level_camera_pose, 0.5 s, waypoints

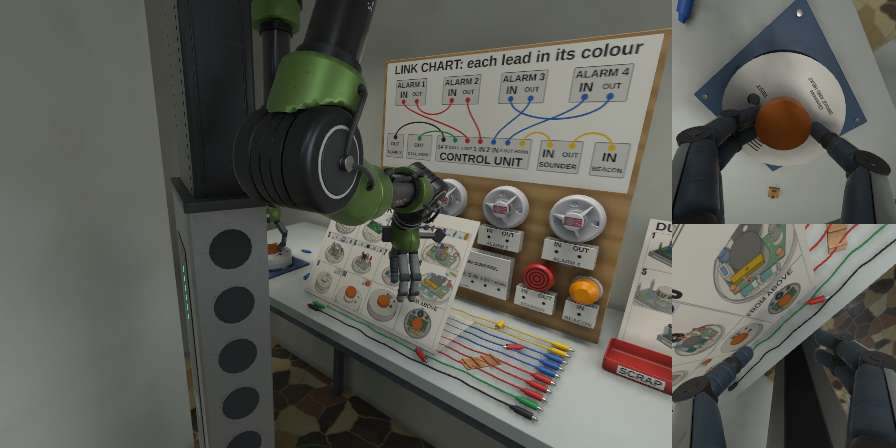R 143 339 722, -1 100 1, 12 1 -99, 67, tips 0 -43 145, 12 42 146, -12 41 146. L -217 408 1158, 2 100 -2, -100 2 -10, 54, tips 0 36 145, 12 -36 147, -12 -35 146. Base. Camera 474, 0 27 96, 100 -1 0
R536585430499600501512501401067t500500500i500500500m500500500 L446602540502600498400502490054t500500500i500500500m500500500 B500500500

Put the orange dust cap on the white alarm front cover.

R536585430499600501512501401068t500499500 L446602540502600498400502490065t500505500i500495500m500495500
